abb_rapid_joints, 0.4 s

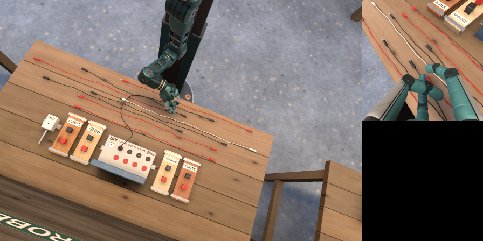R joints 17 -14 126 78 -112 77, 327 124 99, 32 55 -77, 39 -82 -42, 25, tips 0 30 107, 14 8 153, -14 8 153. Torso joints 726. Base. Camera 728 119 1194, -31 5 -95, -34 93 16
MoveAbsJ [16.7,-13.6,125.9,77.9,-112.3,76.6], vmax, fine, tool0;
g_MoveTo 24.6;
Set_thumb [0.0,29.8,106.8];
Set_index [13.7,7.9,152.6];
Set_middle [-14.0,8.1,152.9];
Set_torso [726.4];
Set_base [0.0,0.0,0.0];

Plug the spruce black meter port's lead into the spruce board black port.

MoveAbsJ [18.5,-11.6,109.7,83.7,-107.2,91.3], vmax, fine, tool0;
g_MoveTo 24.3;
Set_thumb [0.0,29.7,106.3];
Set_index [13.2,7.5,152.0];
Set_middle [-13.9,8.0,152.9];
